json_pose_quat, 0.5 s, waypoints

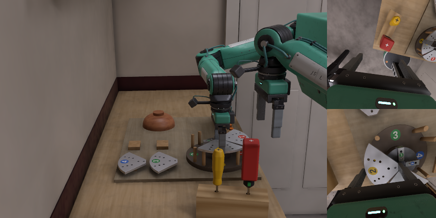R 489 124 95, 0 0 -100, -7 -100 1, 96. L 430 418 276, 0 0 -100, 0 -100 0, 110. Base. Camera 743 1322 635, -5 -95 -32, -100 6 -2
{"right": {"position": [0.489, 0.124, 0.095], "rotation": [0.002, 0.999, -0.033, -0.002], "gripper": 0.096}, "left": {"position": [0.430, 0.418, 0.276], "rotation": [0.001, 1.000, 0.000, -0.001], "gripper": 0.110}, "base": [0.000, 0.000, 0.000]}

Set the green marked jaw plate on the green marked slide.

{"right": {"rotation": [-0.001, 0.999, -0.033, -0.002], "gripper": 0.110}, "left": {"position": [0.430, 0.417, 0.277], "rotation": [0.000, 1.000, 0.000, -0.001]}}
